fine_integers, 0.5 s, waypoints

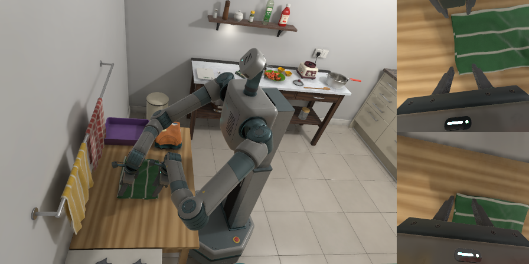R 685 86 58, 30 -7 -95, -14 -99 3, 56. L 513 117 57, 30 -7 -95, -14 -99 3, 56. Base. Camera 639 980 1238, -26 -72 -65, -96 23 13
68535,8642,5831,30434,-2079,4744,5567,51263,11680,5734,30470,-1998,4748,5584,0,0,0

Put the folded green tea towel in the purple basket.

69588,8581,1887,30392,-2294,4701,5567,52117,11506,1822,30572,-2296,4790,5584,11,17,2
